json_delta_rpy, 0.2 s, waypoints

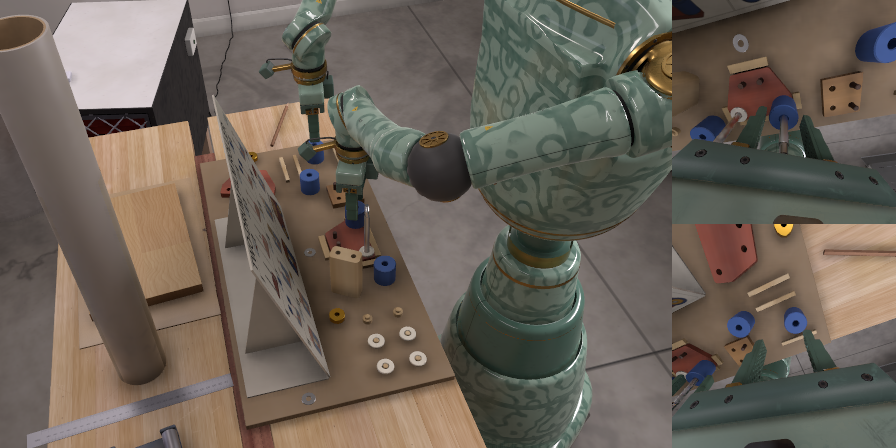R 367 -325 114, -1 0 -100, -26 -97 1, 52. L 355 -113 76, 0 1 -100, -50 -87 0, 47. Base. Camera 679 791 959, -21 -68 -70, -94 33 -3

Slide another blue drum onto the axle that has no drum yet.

{"right": {"position": {"x": -0.9, "y": -0.6, "z": -0.1}, "rotation": {"roll": 0.0, "pitch": 0.0, "yaw": 0.6}}, "left": {"position": {"x": -4.7, "y": 1.6, "z": 10.0}, "rotation": {"roll": 0.1, "pitch": -0.1, "yaw": 0.0}}, "base": {"forward": 0.0, "left": 0.1, "turn_left": 0.0}}
